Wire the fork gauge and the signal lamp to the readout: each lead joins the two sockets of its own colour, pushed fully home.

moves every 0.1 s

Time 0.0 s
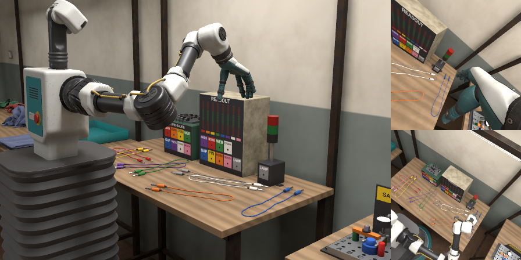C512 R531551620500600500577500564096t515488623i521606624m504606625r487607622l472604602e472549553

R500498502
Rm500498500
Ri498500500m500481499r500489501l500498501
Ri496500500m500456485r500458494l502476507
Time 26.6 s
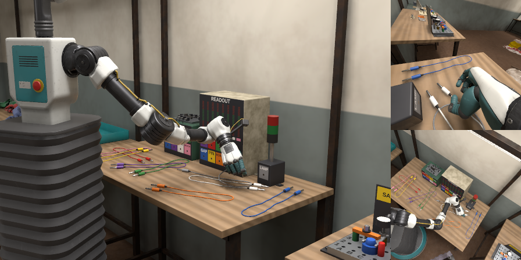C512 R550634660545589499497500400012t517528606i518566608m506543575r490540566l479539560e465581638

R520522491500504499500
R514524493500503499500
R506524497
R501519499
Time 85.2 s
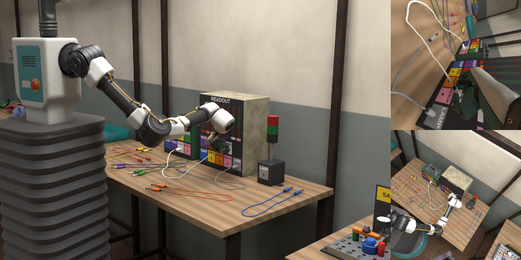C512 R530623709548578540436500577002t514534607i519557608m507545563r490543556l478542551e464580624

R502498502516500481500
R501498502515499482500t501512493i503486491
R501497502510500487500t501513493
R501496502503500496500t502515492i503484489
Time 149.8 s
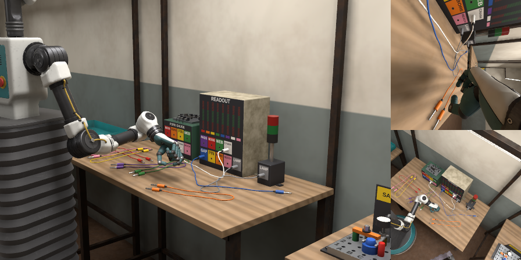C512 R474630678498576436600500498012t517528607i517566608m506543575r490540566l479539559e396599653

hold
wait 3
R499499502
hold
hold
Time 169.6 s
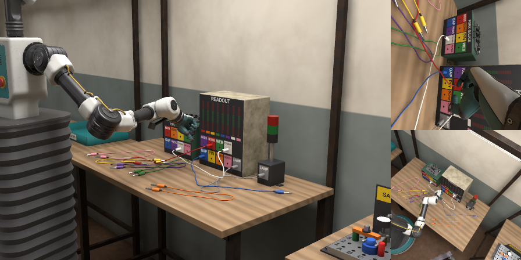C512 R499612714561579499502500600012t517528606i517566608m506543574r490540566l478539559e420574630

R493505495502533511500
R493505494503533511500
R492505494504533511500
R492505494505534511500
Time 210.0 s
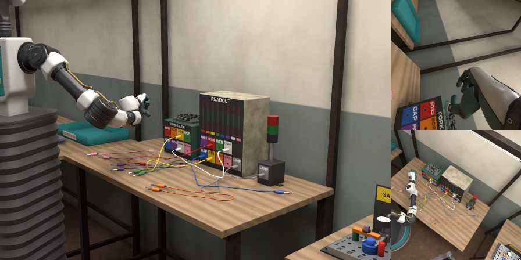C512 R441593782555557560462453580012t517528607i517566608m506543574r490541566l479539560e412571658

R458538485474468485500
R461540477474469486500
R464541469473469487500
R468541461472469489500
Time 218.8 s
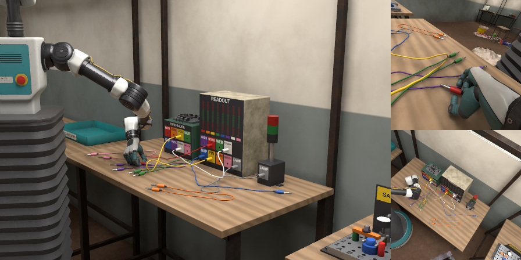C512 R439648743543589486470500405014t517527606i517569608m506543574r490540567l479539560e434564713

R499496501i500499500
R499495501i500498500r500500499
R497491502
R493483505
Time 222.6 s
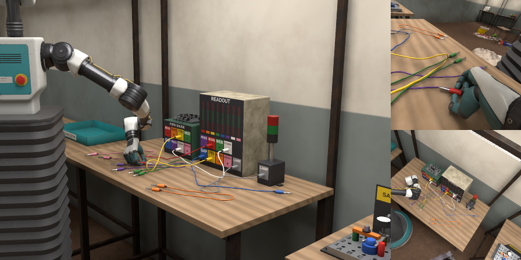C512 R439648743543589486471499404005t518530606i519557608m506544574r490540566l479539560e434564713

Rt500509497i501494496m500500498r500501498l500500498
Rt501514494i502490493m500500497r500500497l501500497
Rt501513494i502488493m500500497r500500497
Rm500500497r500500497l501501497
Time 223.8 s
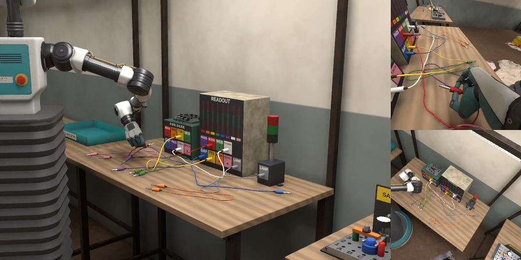C512 R442631758546589508513502401001t518535606i519558609m507544564r490541557l478541552e441549720

R507479539500465498500t501511495i502487492
R510482541500465497500t501513494i501486492r500502499
R514487541500469497500t501511495i500488493
R520497536500481498500t502513494i500487492
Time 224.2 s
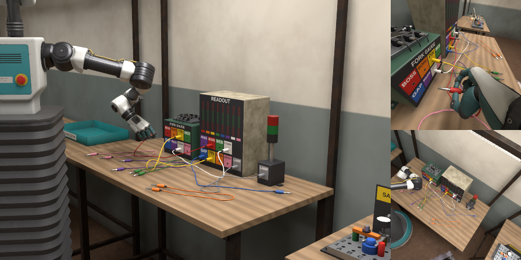C512 R448623777539587530562500421001t517535606i521557608m507545562r490543556l478542551e443542725

R524505529500492499500t503515492i500485491
R520507519t503516491i503484490
R514504512t503517490i504483489
R506501506t502515492i503485491
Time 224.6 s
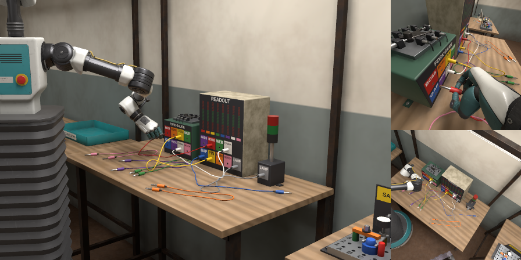C512 R456626785538587531564500423001t517535606i518557608m507545562r490543556l478542551e441548724

R501499502t501510495i502489494l500500499
Rt501508497i502491496
R499499500i502491495
Rt501508496
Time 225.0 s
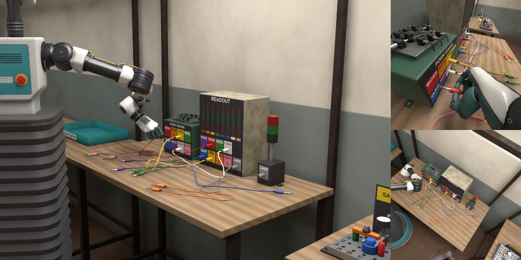C512 R456626785538587532564500423002t517534606i519557609m507545562r490543556l478542550e441548724

Rt500508496
hold
hold
R501498502500504500500
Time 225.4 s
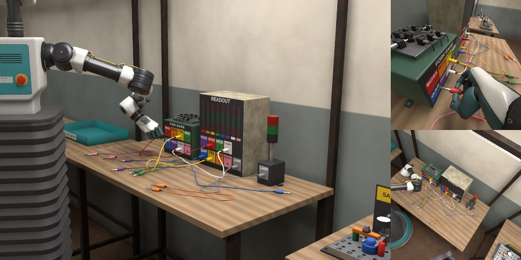C512 R456626785538587531564500423002t516534606i519557608m507545562r490543556l478542550e441549724

R503498504500508500500
R502499504500507500500
hold
hold
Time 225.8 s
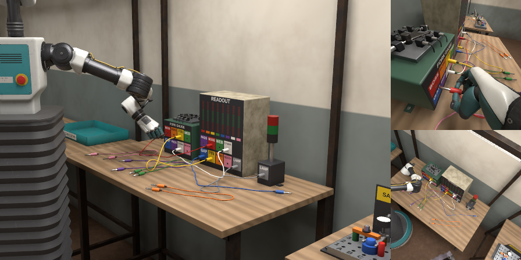C512 R457626786540587528558500418002t516534606i519557608m507545562r490543556l478542550e439553725

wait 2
R499498500
hold
R501498501
R503498501
R504498502
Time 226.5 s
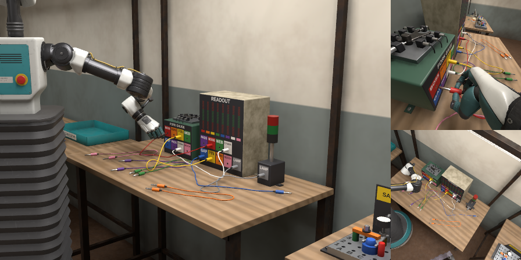C512 R458626786540587529558500418002t516534606i519557608m507545562r490543556l478542550e439553725

R503498503
R501497504
R499495503
R499494503t501510495i502489494
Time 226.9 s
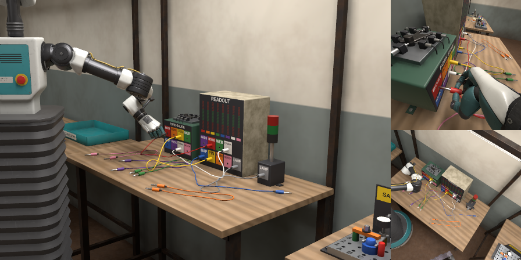C512 R459626787540587528557500418002t516534606i519557608m507545562r490543556l478542550e439553725

R499494503t501512494i502488492
R498495503t501510495i501489494
R498494503t501508496i499491495
R500496504t502510495i500490494
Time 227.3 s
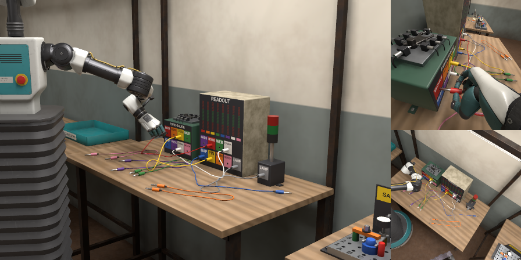C512 R459624788540587528558500418002t515534606i519557608m507545562r490543556l478542550e440552726

R501498505t502513493i502486492
R500499504t501510495i502489494
Rt501509495i500490494
Rt501511494i500489493
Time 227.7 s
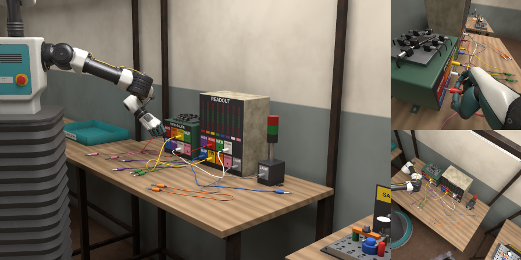C512 R459624789540587528557500418002t515534606i518557608m507545562r490543556l478542550e439553726

R499498501i502488493
R499498501t503509496i502491495
R500498502500500499500t504513493i503487492l501500501
R500498503t504517490i502483489
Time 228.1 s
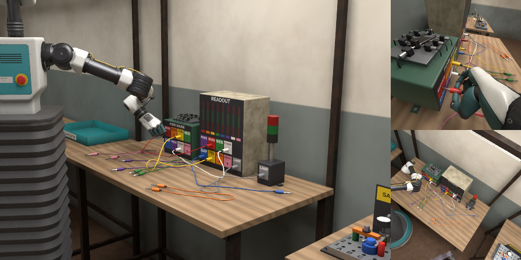C512 R459624789540587528558500418002t516534606i519557608m507545562r490543556l478542551e439553726

R502498505501500498500t503515492i503486492
R504498507
R506498508502500497500t503518490i503483490
R508499510502500497500t503520488i504481487
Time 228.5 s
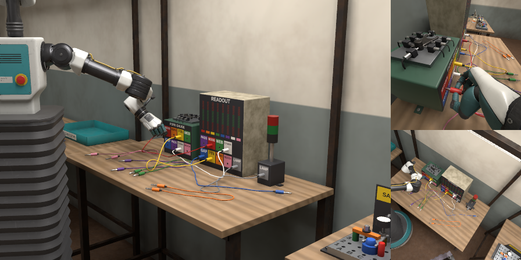C512 R461624791543586530557500418001t516534606i519557608m507545562r490543556l478542551e438555727

R508498510502499497500t504523486i505479485
R509497512t505525483i505476482
R511498513t507526482i506475480
R510498513501500499500
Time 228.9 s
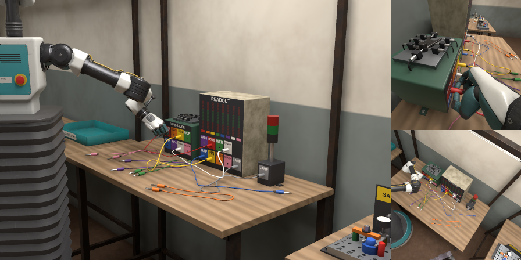C512 R464624794544584531557500418001t514536605i518557608m507545562r490543556l478542551e437558728

R508498511
R509497511
R509497511
hold
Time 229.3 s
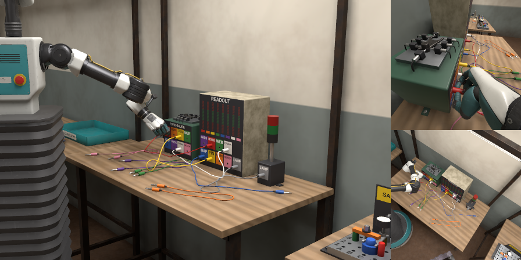C512 R464624794545584531557500418000t512537604i518558608m507545562r490543556l478542551e436559728

hold
R503498504t509524484
R500498500t508519489i505478485m500500502r500499501l500499501
R499498500t506507497i502492494m500499506r500499502l500499502
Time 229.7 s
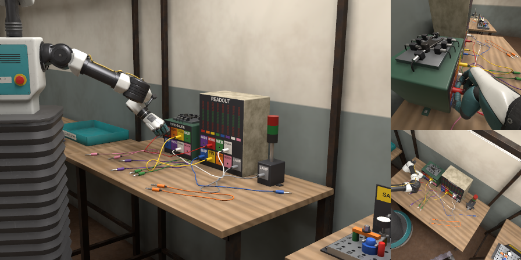C512 R464624794545583532557500418000t513537604i518558608m507545563r490543556l478542551e437558728

Rt505494502i500505500m500497509r500498505l501497506
Rt504491503i499508500m500499506r500498509l501498507
Rt504490503i499508500m500500505r500499508
R500500501t501495500i499505500m500500505
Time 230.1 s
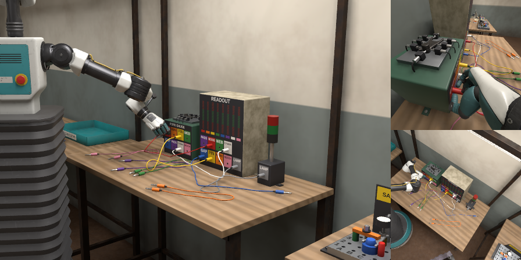C512 R464623794545583532558500418009t517530607i518564608m507543569r491540563l479539558e437557728

Rt500499499i500501500m499500506r499500503l500500501
R499499499i500499500m499501506
R494491495501500499500m499501507
R487480489502500497500m500502507
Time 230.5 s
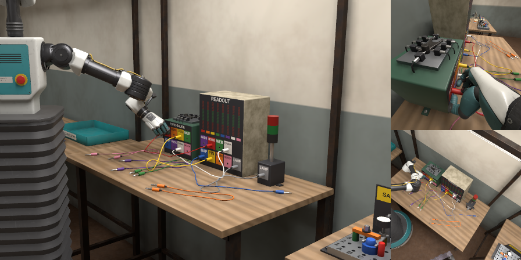C512 R463622794545583532558500418013t518527606i518567608m506543575r490540567l479539559e438555727

R476469481504500495500m500501502r500500499
R468466475506503494500m500500499
R466476478510512499500
R469489484513521506500m500500498
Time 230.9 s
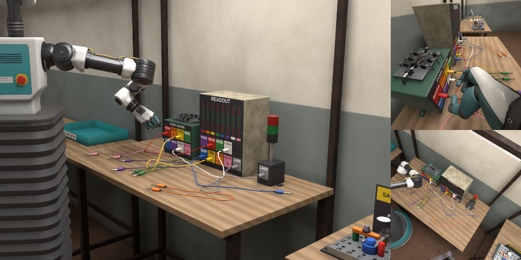C512 R452610785552577537552505415012t518528606i518566608m506544576r490540567l479539559e443538729

R477500492516526510500m500500498
R483505498517528512500
R485507501517529511500
R484507502516528510500
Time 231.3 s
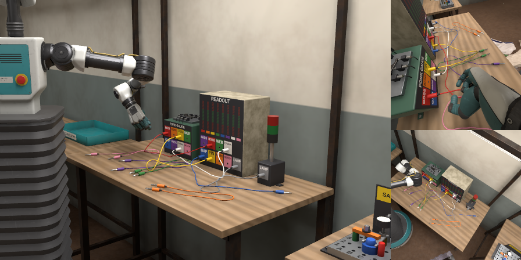C512 R445612783555576534514532406012t518528606i518566608m506544574r490540567l479539559e443536730

R482507502515528509500
R482506503513527509500
R481506505510527509500
R482505506508526509500
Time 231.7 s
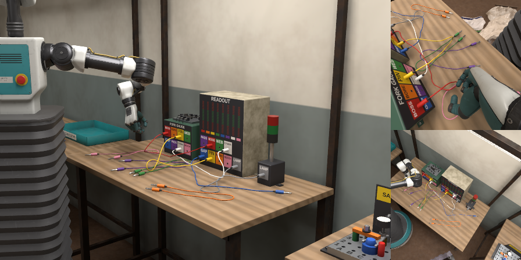C512 R439615784557577528477547415012t518528606i518566608m506544574r490540567l479539559e443539729

R481505505509526509500
R481505505509526508500
R481505506508526508500
R479506508508527508500
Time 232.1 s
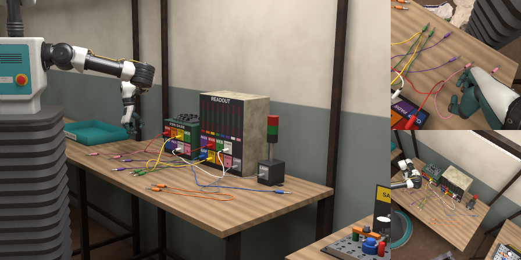C512 R430618786555582514438551441012t518528606i518566608m506544574r490540567l479539559e442543729

R478506510506528508500
R477506511504529508500
R476506513502530510500
R475506514501531512500
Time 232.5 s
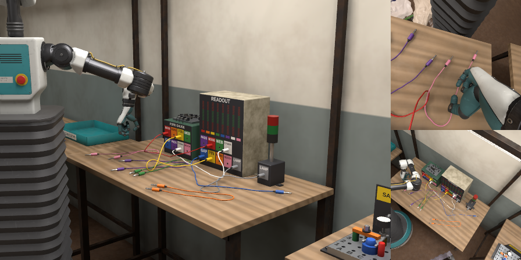C512 R421621789547588497414545476012t518528606i518566608m506544574r490540567l479539559e439553728

R475506515501531512500
R475506515502532512500
R475506517501533512500
R476507518499534512500
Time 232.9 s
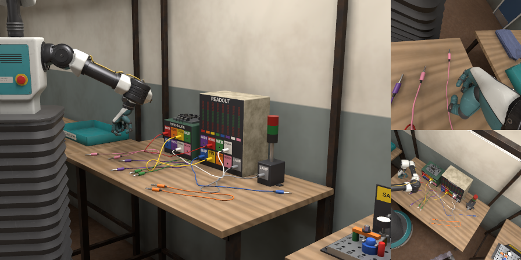C512 R410624795525595481406528520012t518528606i518566608m506544574r490540567l479539559e435561728

R476507521497533514500
R477507522495533515500
R478507523494532517500
R479507522495530517500
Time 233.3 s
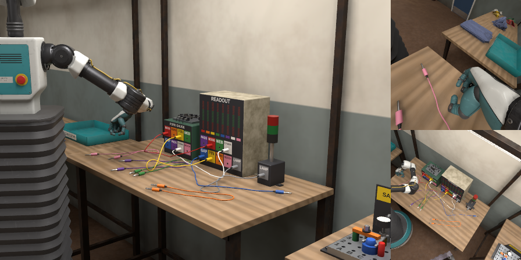C512 R399628804491595470422512561012t518528606i518566608m506544574r490540567l479539559e429571730

R482506519497526515500
R485505516499521512500
R489503511500515509500
R492502507500510506500
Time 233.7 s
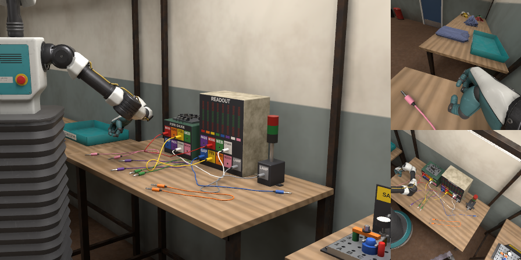C512 R392630811465590474444502583012t518528606i518566608m506544574r490540567l479539559e425576729

R495500504500505503500
hold
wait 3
R499499499
hold
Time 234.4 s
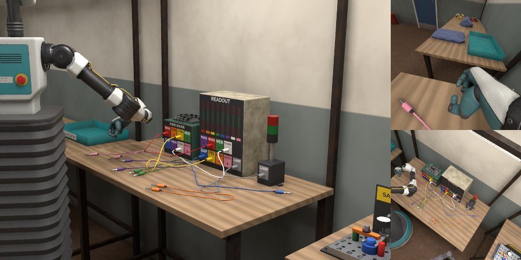C512 R391631812461589476447500585012t518528606i518566608m506544574r490540567l479539559e424577728

R499499499
hold
R499498499
hold
B500500499
B498500492
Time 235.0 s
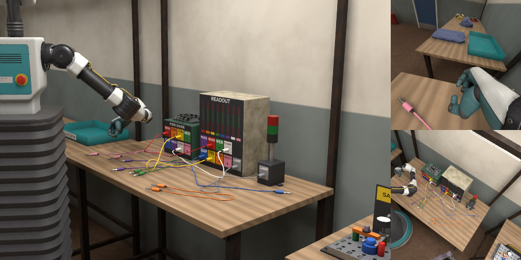C512 R391631812461589476447500585012t518528606i518566608m506544574r490540567l479539559e424577728

B495500479
B492500463
B489499450
B486499439
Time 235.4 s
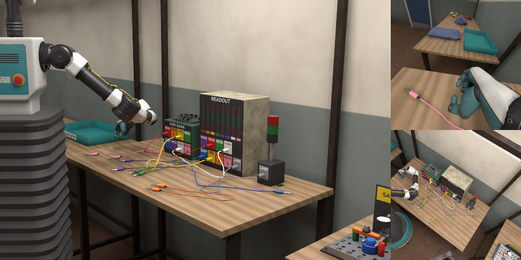C512 R401631802459589479456501590012t518528606i518566608m506544574r490540567l479539559e426577714

B484499432
B483500428
B483500427
B484500430
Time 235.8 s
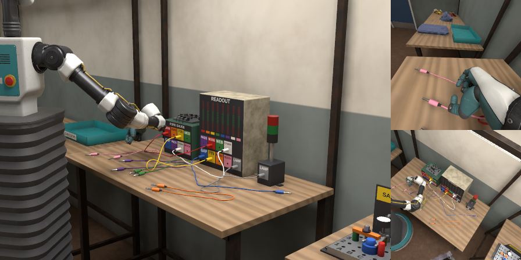C512 R418631775456589489476500597012t518528606i518566608m506544574r490540567l479539559e425577684

B486500437
B488500447
B491499459
R500500502500500500500 B494499474
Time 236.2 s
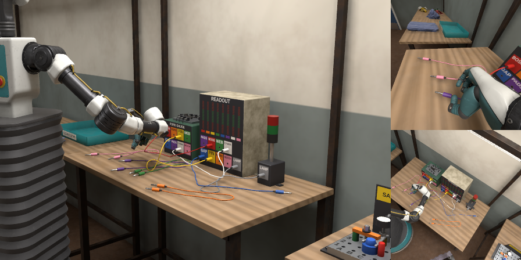C512 R427630752454589496492500600012t518528606i518566608m506544574r490540567l479539559e419577662

B498500489
hold
hold
hold
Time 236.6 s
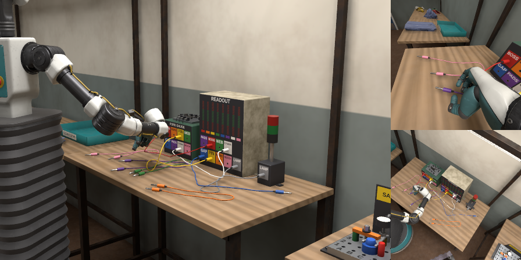C512 R428631750454589497494500600012t518528606i518566608m506544574r490540567l479539559e418577660

hold
R499498499
hold
hold
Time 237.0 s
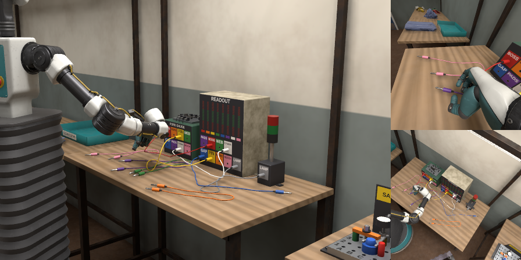C512 R428631750454589497494500600012t518528606i518566608m506544574r490540567l479539559e418577660

hold
R494506505500497500500
R489514509500493500500
R484522513500491499500
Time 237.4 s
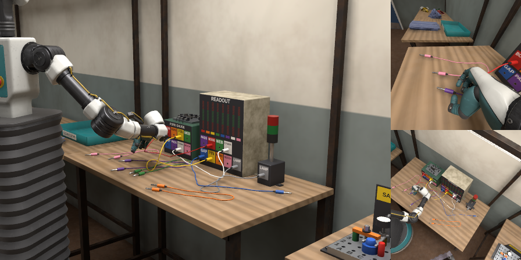C512 R426635752454589494487500599012t518528606i518566608m506544574r490540567l479539559e416580663

R483524513500490499500
R487526509500493500500
R494524504500497500500
R498519501
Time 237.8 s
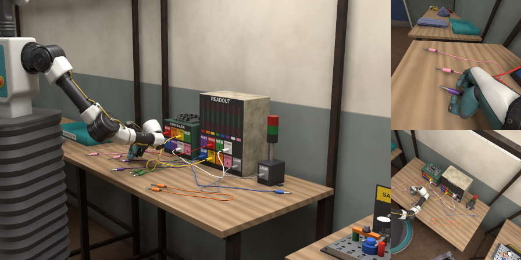C512 R421645755455589490479500598012t518528606i518566608m506544574r490540567l479539559e410587672

R499512500500500499500
R499506500
hold
hold
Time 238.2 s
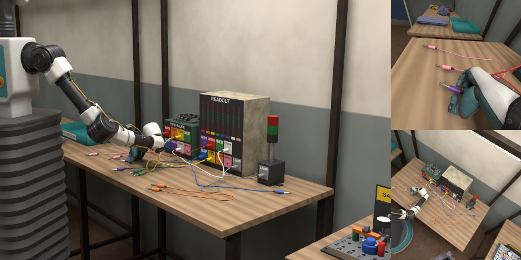C512 R422648755456589491479500598012t518527606i518566607m506544574r490540567l479539559e409588674

hold
R500499500t500505500i500495500
hold
R500499500
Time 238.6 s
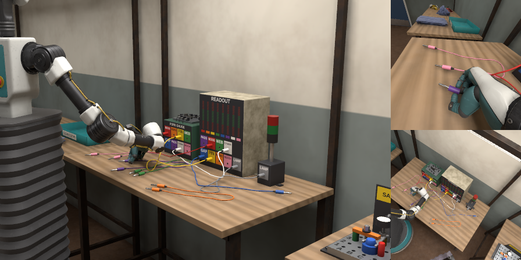C512 R422648755456589491479500598007t518531606i518562608m506543574r490540567l479539559e409588674

Ri501495500
Rt500501500
Rt500502500i501495500
Rt500499500i500499500
